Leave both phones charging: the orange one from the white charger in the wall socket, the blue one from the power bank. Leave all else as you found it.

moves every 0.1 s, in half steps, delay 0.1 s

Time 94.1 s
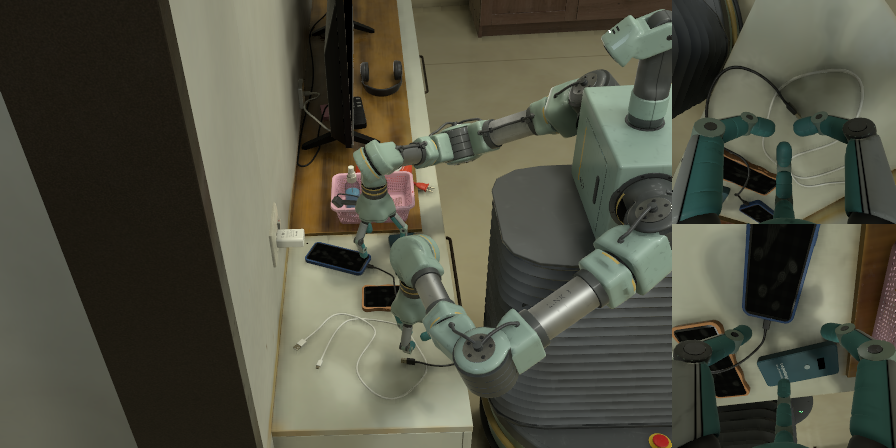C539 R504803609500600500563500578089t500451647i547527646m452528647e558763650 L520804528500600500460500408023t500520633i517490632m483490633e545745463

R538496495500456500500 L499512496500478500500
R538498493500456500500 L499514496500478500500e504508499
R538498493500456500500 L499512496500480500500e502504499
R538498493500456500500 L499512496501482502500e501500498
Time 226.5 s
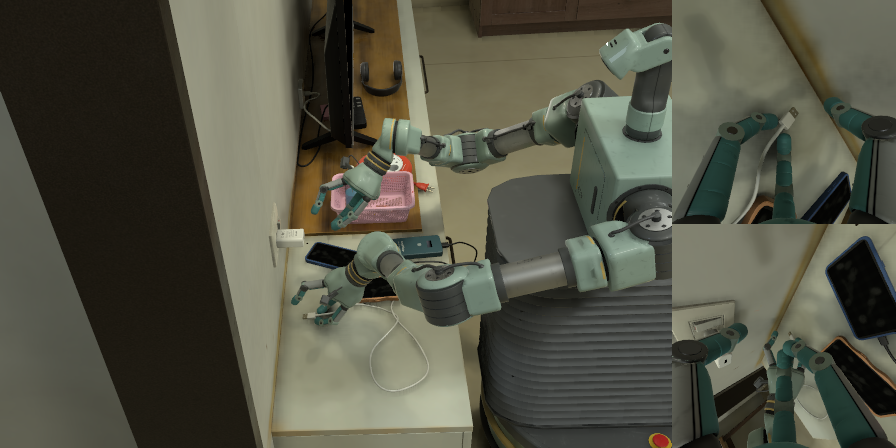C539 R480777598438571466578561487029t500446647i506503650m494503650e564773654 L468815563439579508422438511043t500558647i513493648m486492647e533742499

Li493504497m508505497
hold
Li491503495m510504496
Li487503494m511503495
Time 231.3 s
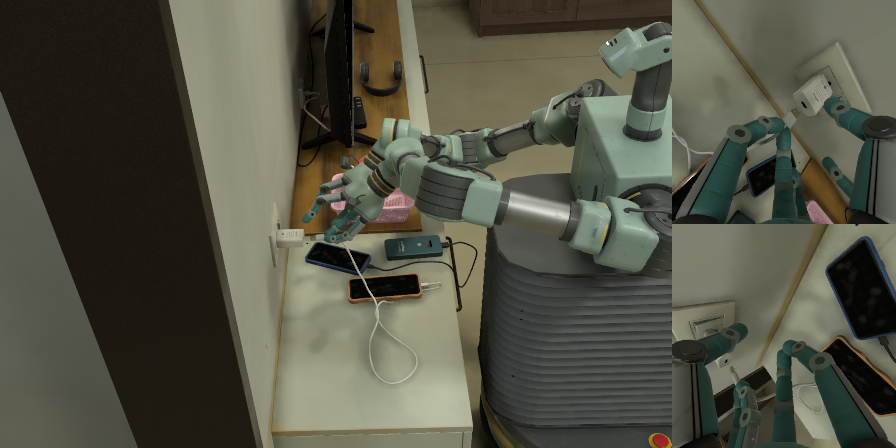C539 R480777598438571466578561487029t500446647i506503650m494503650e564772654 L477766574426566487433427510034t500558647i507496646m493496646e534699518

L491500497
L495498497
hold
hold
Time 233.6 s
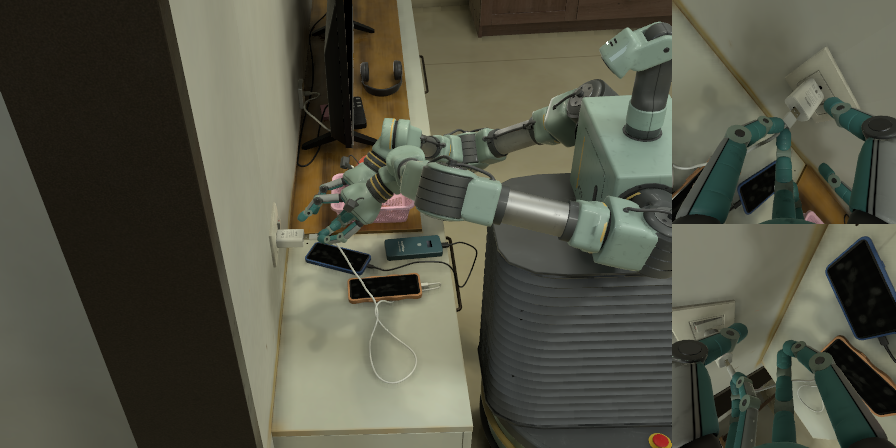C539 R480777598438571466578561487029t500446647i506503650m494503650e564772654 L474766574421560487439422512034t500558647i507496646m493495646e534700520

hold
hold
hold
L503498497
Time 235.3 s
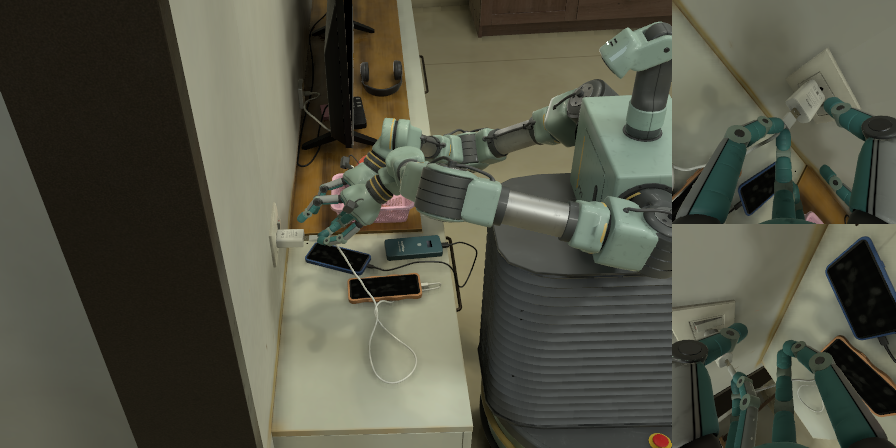C539 R480777598438571466578561487029t500446647i506503650m494503650e564772654 L473767574421560487439422512034t500558647i507495646m493495646e534700519

Li489508492m510509493
Li487506492m511507493
L500496500i486502492m513504493
L498496501i484499492m514501493
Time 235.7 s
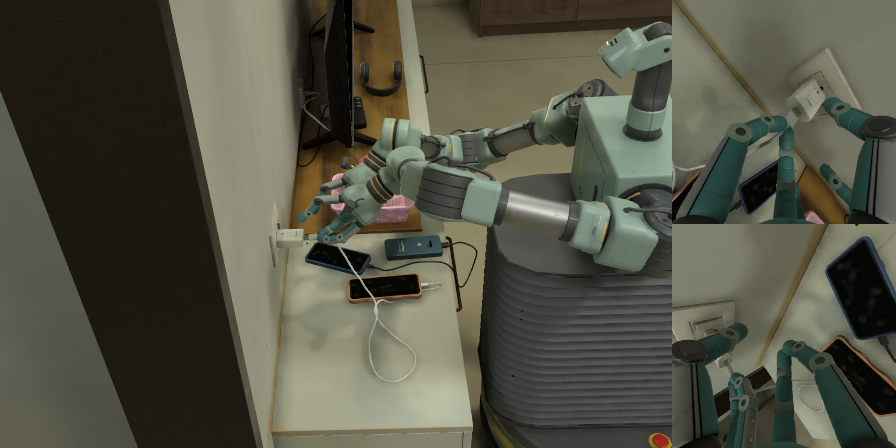C539 R480777598438571466578561487029t500446647i506503650m494503650e564772654 L474767574421560487438422512033t500558647i508500645m492500645e534700520

L496496499
hold
hold
hold
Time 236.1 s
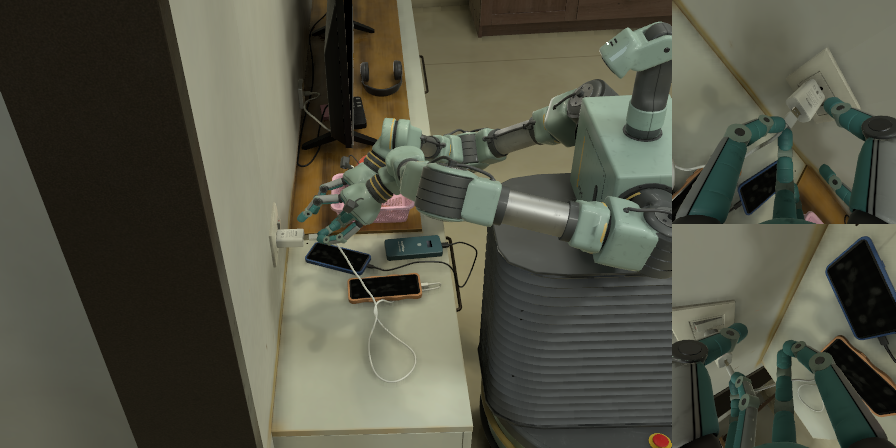C539 R480777598438571466578561487029t500446647i506503650m494503650e564772654 L474766574421560487438422512033t500558647i508498645m493497645e534700520

hold
L500498500496500501500
L504498499492500500500
L504496501490500501500
L504496501490500501500
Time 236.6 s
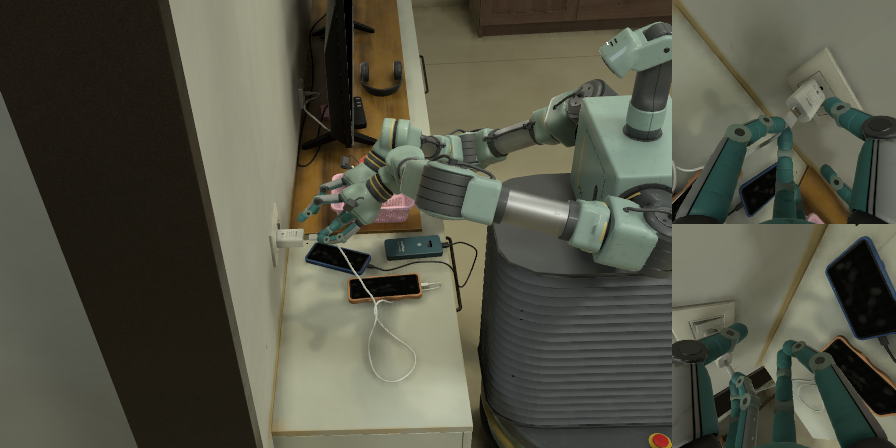C539 R480777598438571466578561487029t500446647i506503650m494503650e564772654 L474767574421560485439422514033t500558647i508498645m493497645e534700521

L504498501492500500500
L502498499
hold
hold
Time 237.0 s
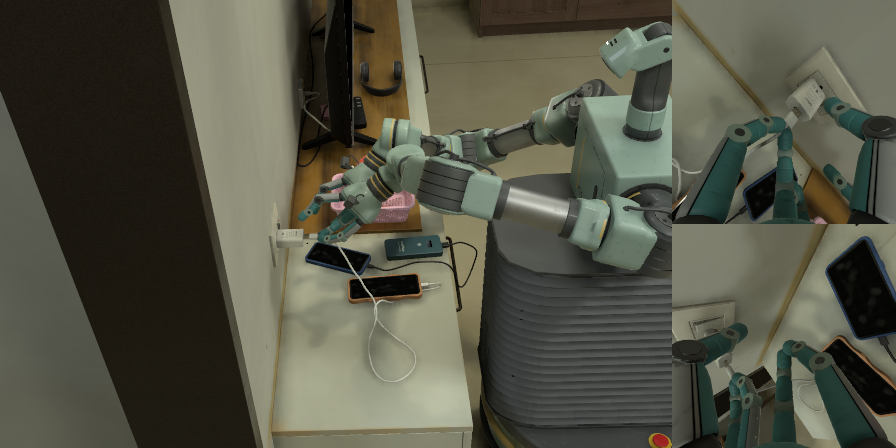C539 R480777598438571465578561487029t500446647i506503650m494503650e564772654 L474766574421559482439423517033t500558647i508498645m493497645e535700523

hold
L503500497504500501500
L503500497506500500500
L501500496506500500500
hold
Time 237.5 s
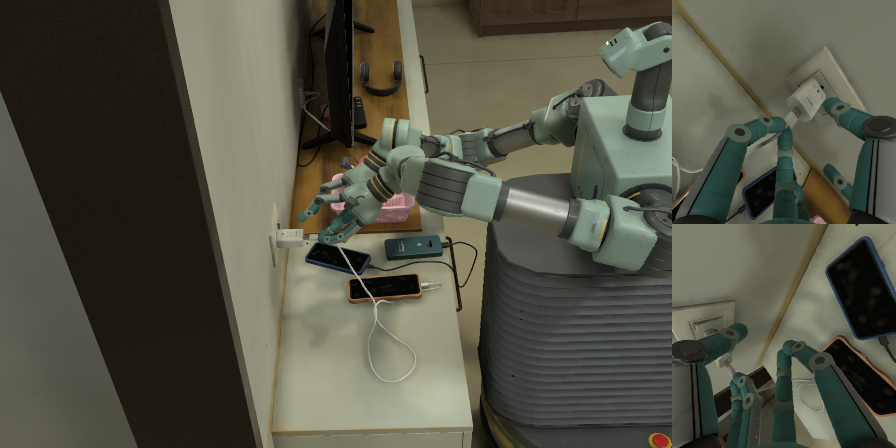C539 R480777598438571466578561487029t500446647i506503650m494503650e564772654 L474767574421559483439423516033t500558647i508498645m493497645e534700523

L501498498
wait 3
L499496498
L498496499
hold
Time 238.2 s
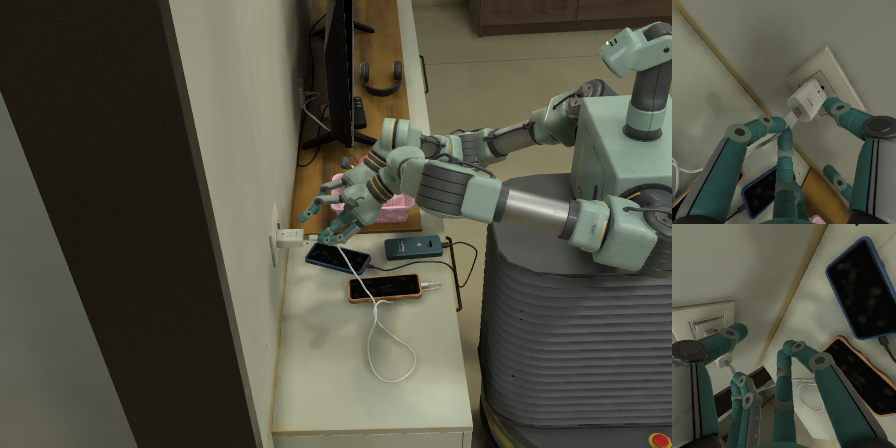C539 R480777598438571466578561487029t500446647i506503650m494503650e564772654 L474767574421559484439422515033t500558647i508498645m493497645e534700522

L498498499
L496498499
hold
hold
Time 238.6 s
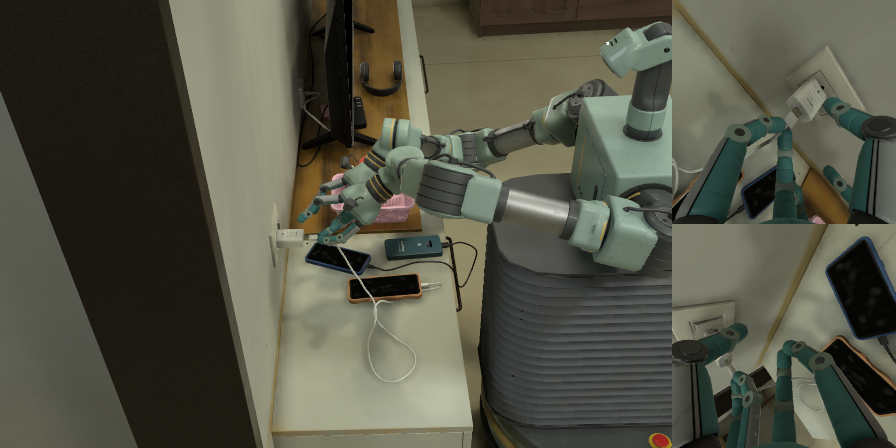C539 R480777598438571466578561487029t500446647i506503650m494503650e564772654 L473767574421559484438423515033t500558647i508497645m493497645e534701522

hold
hold
L498496499
L500496500498500501500
hold
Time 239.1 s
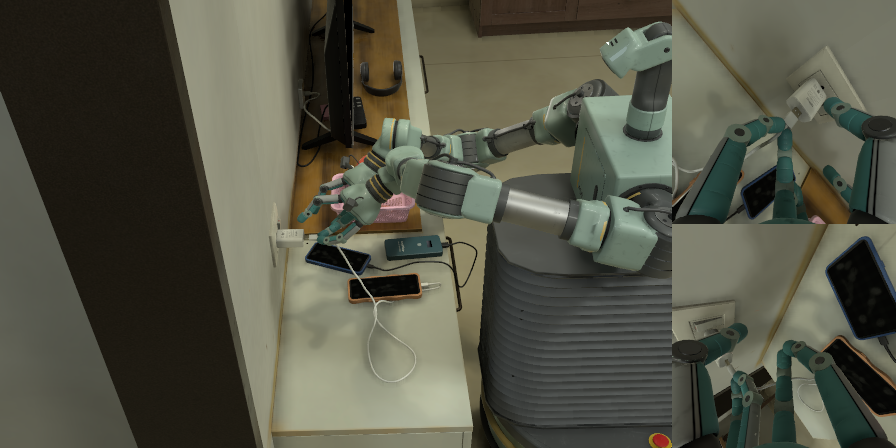C539 R480777598438571466578561487029t500446647i506503650m494503650e564772654 L473767574421560484438423515033t500558647i508497645m493497645e534701522

hold
L501496498
hold
hold
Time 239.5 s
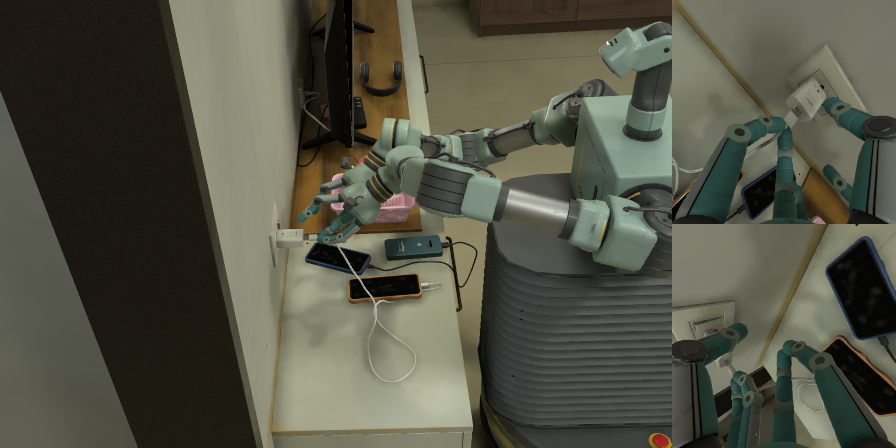C539 R480777598438571465578561487029t500446647i506503650m494503650e564772654 L474767574421559483438423516033t500558647i508497645m493497645e534701523

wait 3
L499496498
hold
L498498499
L495498497
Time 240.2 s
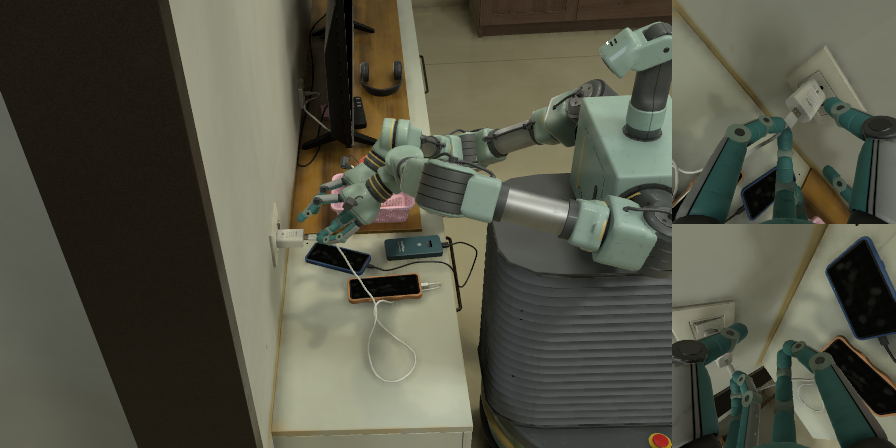C539 R480777598438571466578561487029t500446647i506503650m494503650e564772654 L473767574421559483439423516033t500558647i508497645m493497645e534700523

L493498498
L491496498
hold
hold
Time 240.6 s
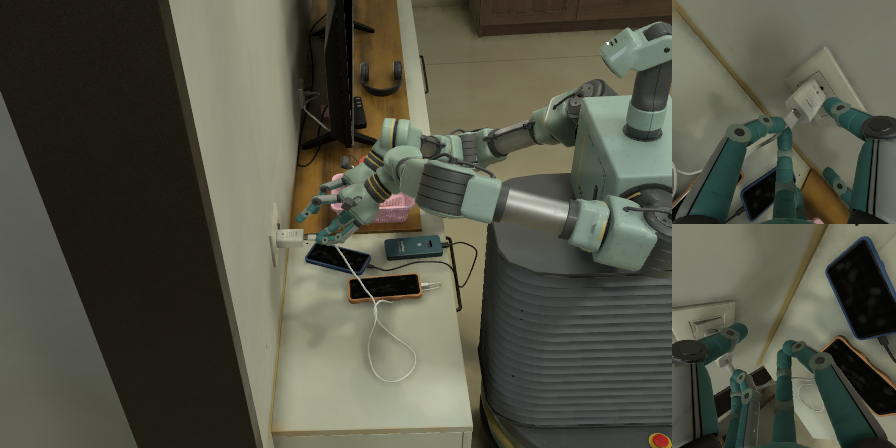C539 R480777598438571466578561487029t500446647i506503650m494503650e564772654 L473767574421559483438423516033t500558647i508497645m493497645e534701523

hold
L491496498i494501498m505502498
L489494499i491502497m508503497
L487494498i487503495m511504496
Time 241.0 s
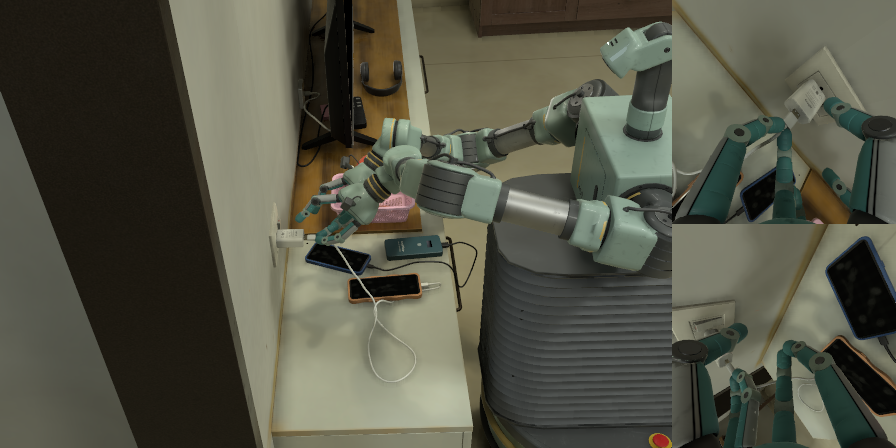C539 R480777598438571466578561487029t500446647i506503650m494503650e564772654 L472767574421560483438423516034t500558647i508497646m493496645e534701523

L489494497i484505492m514506493
L486494496i482506490m516508491
L484494496i481507488m517509489
hold
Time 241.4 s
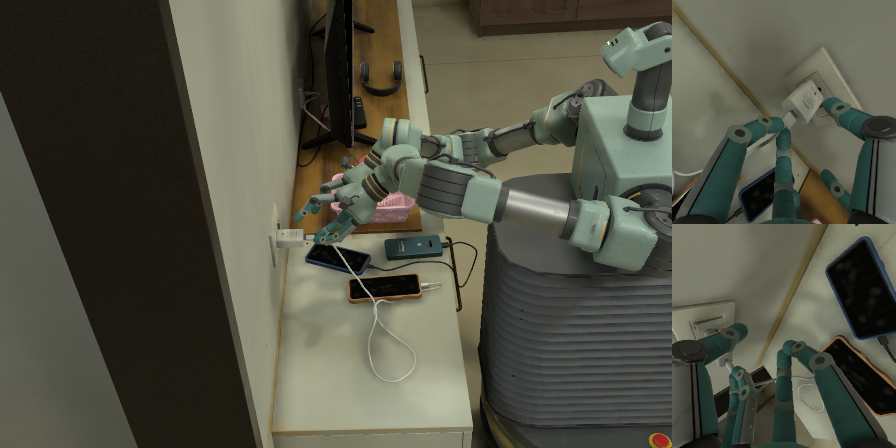C539 R481777598438571466578561487029t500446647i506503650m494503650e564772654 L471767575422560483438423516034t500558647i508495647m493495646e534701523

L486496496
Li495503497m505503497
Li491504495m508505495
Li488506493m511506493
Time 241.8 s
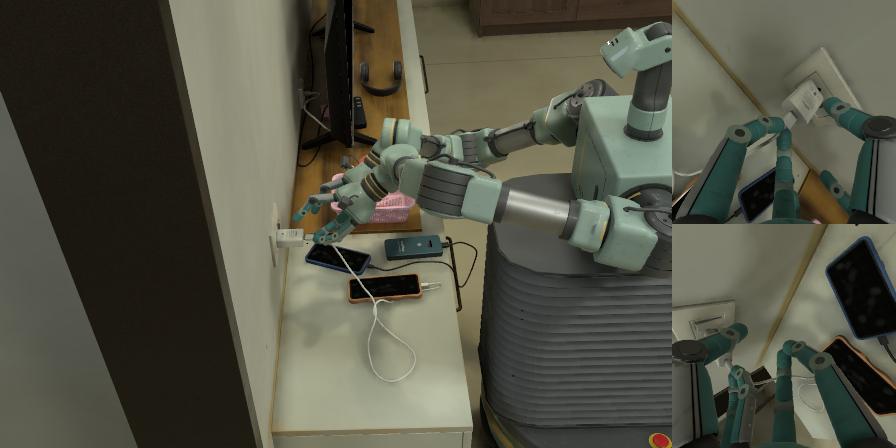C539 R480777598438571466578561487029t500446647i506503650m494503650e564772654 L471767575422560483438423516034t500558647i508496646m493496646e534702523

Li484508491m514509491
Li483509490m515510490
Li483509489
L486492496
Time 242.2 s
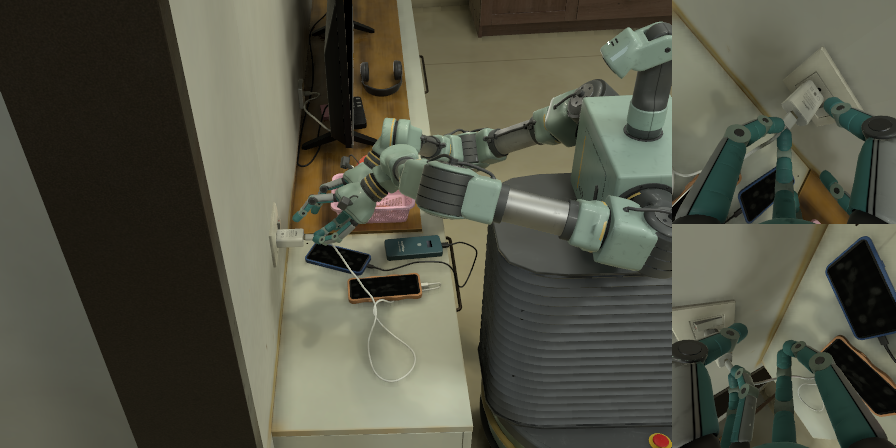C539 R480777598438571466578561487029t500446647i506503650m494503650e564772654 L471767575422560483438423516034t500558647i508496645m492496645e534702523

L482492495
L478490496
L475492495
L478490496
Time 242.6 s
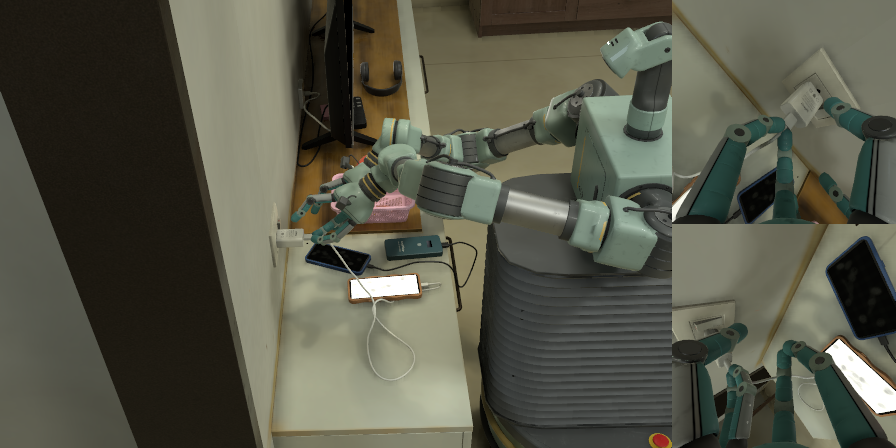C539 R480777598438571466578561487029t500446647i506503650m494503650e564772654 L470767575422560483437424516033t500558647i508497645m493497645e534702523

L474490495i493502498m507502499
Li489504496m507503498
Li485506494
Li485509493
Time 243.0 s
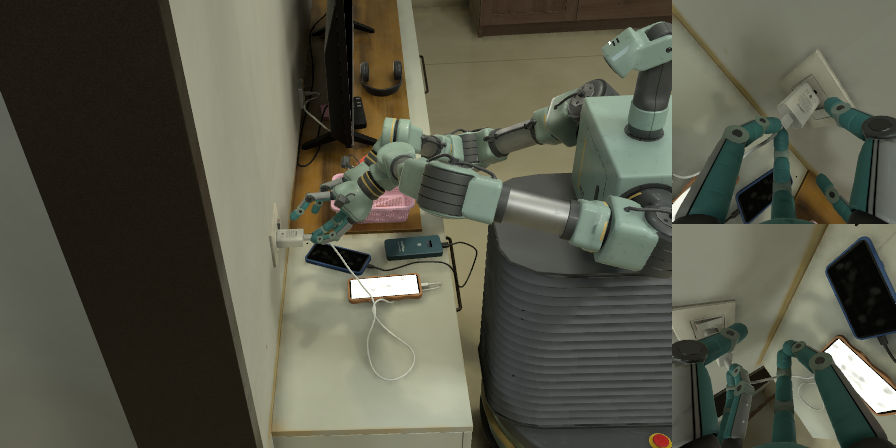C539 R481776598438571466578561487029t500446647i506503650m494503650e564772654 L470766575422560483437424516037t500558647i509492647m494492646e534702523

Li486512491
Li485514490
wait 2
L486498494
L492500494
L498502494
L503500495
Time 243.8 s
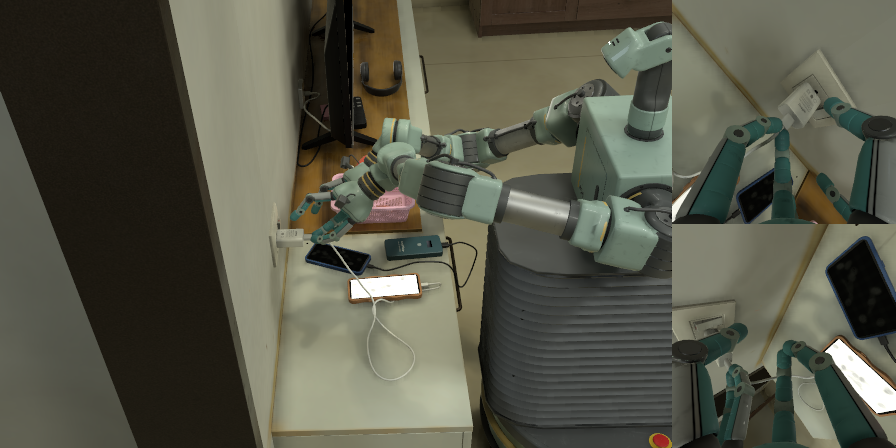C539 R480777598438571466578561487029t500446647i506503650m494503650e564773653 L470766575422560483437424516035t500558647i508495646m493494646e534702523

L505500494
L505498496
Li486509491m508500498
L503496497
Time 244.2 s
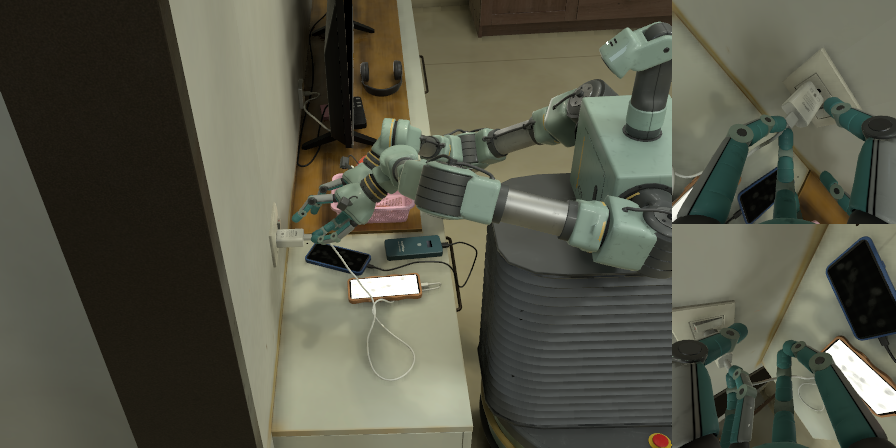C539 R480777598438571466578561487029t500446647i506503650m494503650e564772654 L471767574421560483438423516033t500558647i508499646m492499646e534702523

Li486509490m508500498
hold
Lm509500497
hold
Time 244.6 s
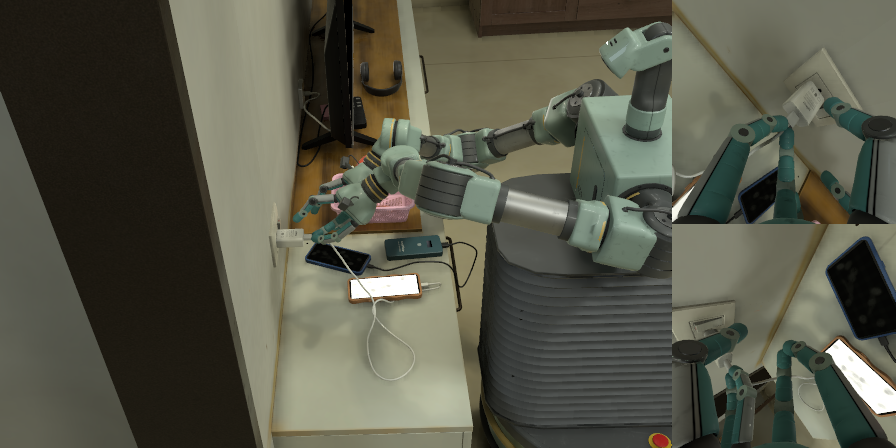C539 R480777598438571466578561487029t500446647i506503650m494503650e564772654 L471767574421559483438423516033t500558647i507501646m492499646e534701523

hold
Li509495500m491495500
hold
Li509494500m491495500
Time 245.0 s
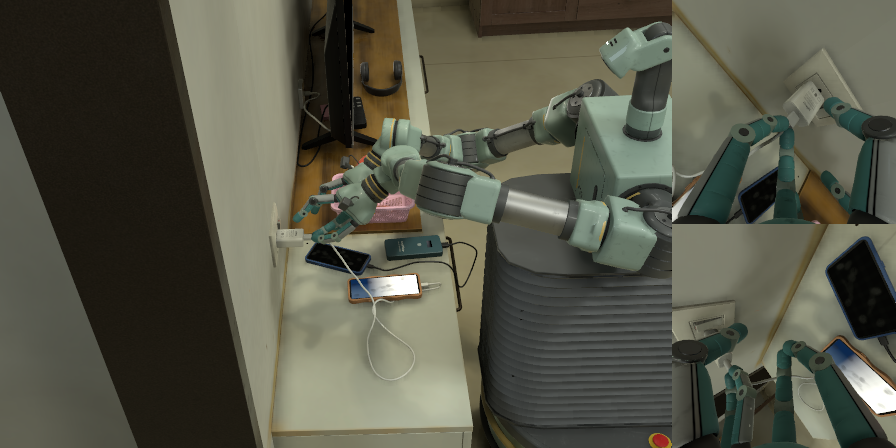C539 R480777598438571466578561487029t500446647i506503650m494503650e564772654 L471767574421559483439423516034t500558647i507502645m491499647e534701523

Li511491502m491493500
Li506493502m496495500
Li503495501m499496500
Li499497501
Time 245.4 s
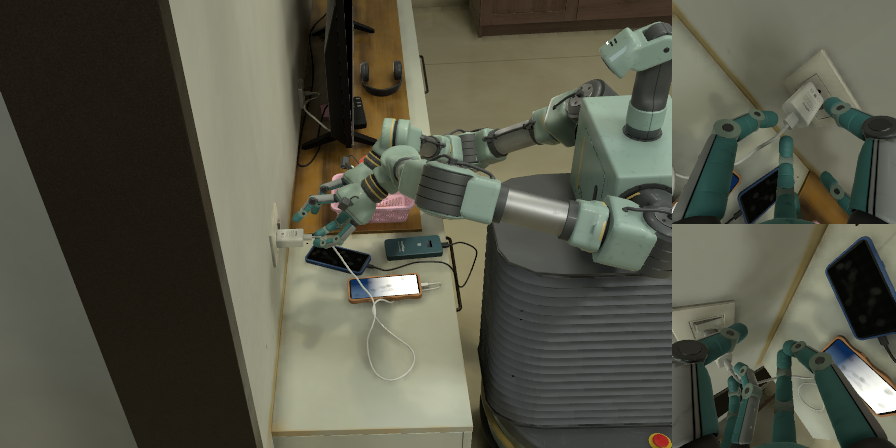C539 R480777598438571466578561487029t500446647i506503650m494503650e564772654 L471767574421559483439423516050t500558647i519493646m480491646e534701522

hold
Li499499500m501500500
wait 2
R521490508506500498500 L515480500
R542480521513498496500 L527462498
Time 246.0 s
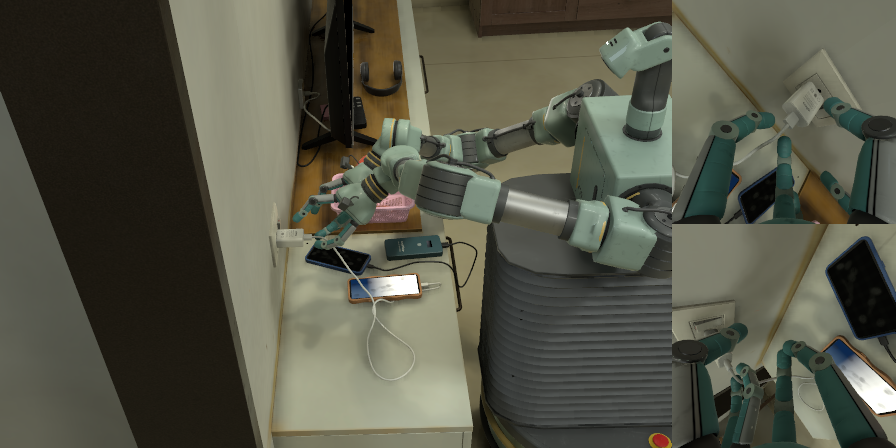C539 R480777598438571466578561487029t500446647i506503650m494503650e564772654 L471767574421559483439423516050t500558647i518490646m482490646e534701522

R567470534521496494500 L537446497
R582464542527494492500 L543446491502502499500
R592462548529494491500e512442567 L552452470504506493500
R597460550531494493500e514434567 L562460444510510484500
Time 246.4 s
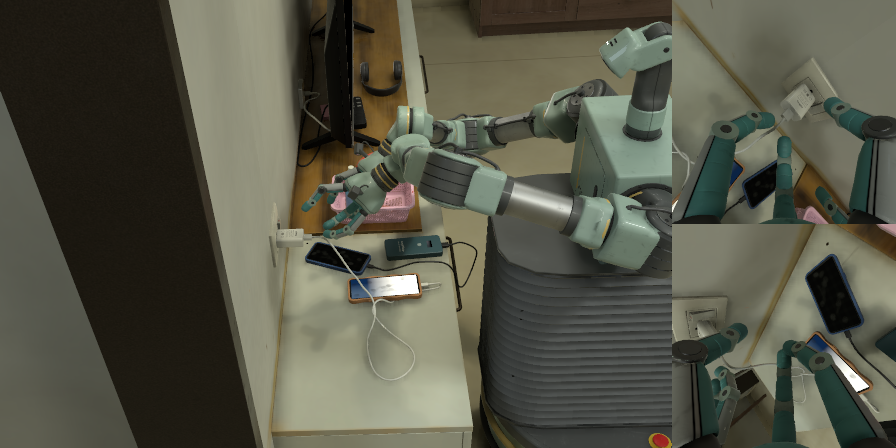C539 R492772605442577474580560496029t500446647i506504650m494503650e565767662 L477759574421559484439423516050t500558647i518490646m482490646e535694521

R594462549531494491500 L571472416515514479500
R589464546531496491500 L576478404518516476500
R574470538525496493500 L574484398519516473500
R557476529519496494500 L569488404517516474500e521496346
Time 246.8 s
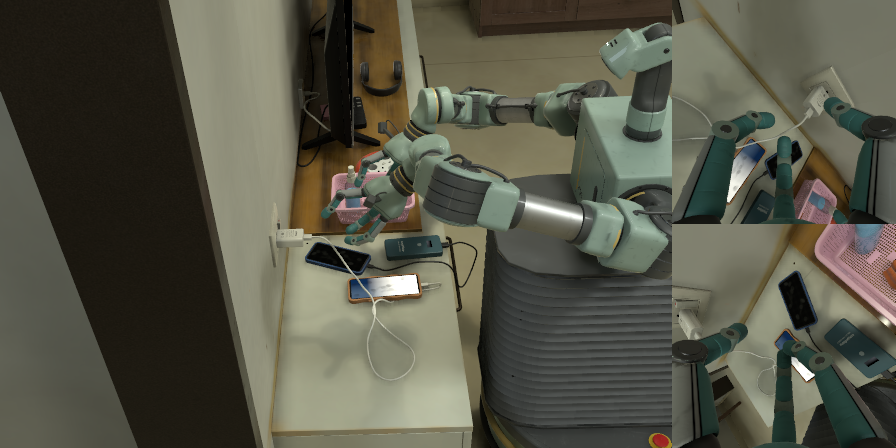C539 R508766614446583487583556509029t500446647i506503650m494503650e568754674 L490754560428570496431429515050t500558647i518490646m482490646e536687501

R532486517 L557490420514514477500
R515492508 L544492439511510482500
R504496501501500498500 L527494465507506489500
R502496499 L514498483
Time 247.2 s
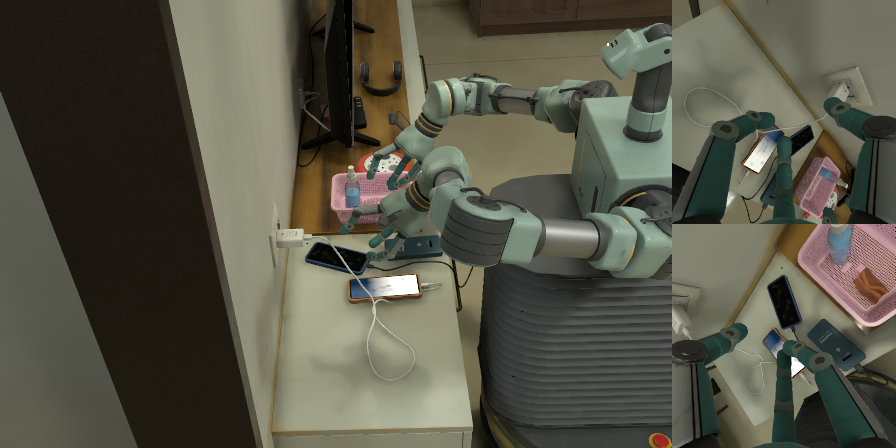C539 R514764617447585491583553514029t500446647i506503650m494503650e570747679 L500753547438578508423437515050t500558647i518490646m482490646e540687477

hold
L502498499
hold
hold
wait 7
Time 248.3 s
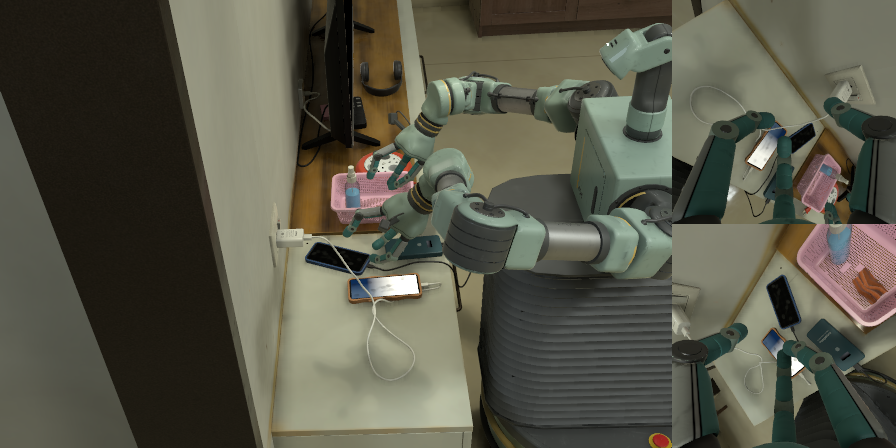C539 R514764617448585491584553514029t500446647i506503650m494503650e570746679 L500753546439579509423438515050t500558647i518490646m482490646e541687473

hold
hold
hold
hold
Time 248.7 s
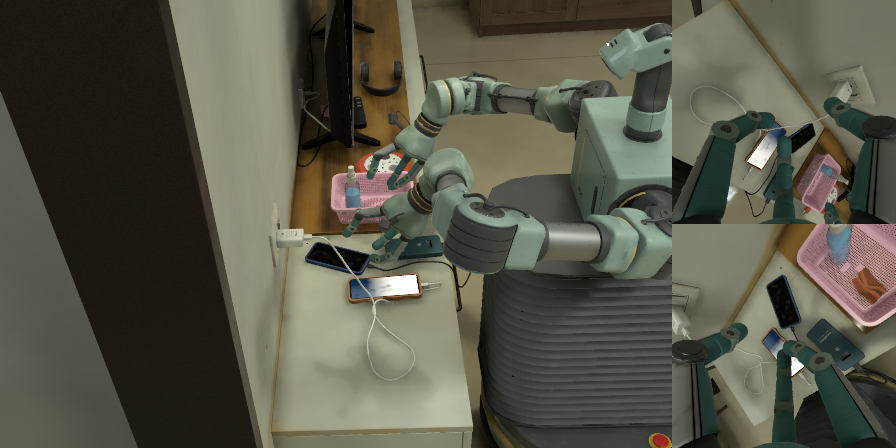C539 R514764617448585491584553514029t500446647i506503650m494503650e570746679 L500753546439579509423438515050t500558647i518490646m482490646e541687473

done
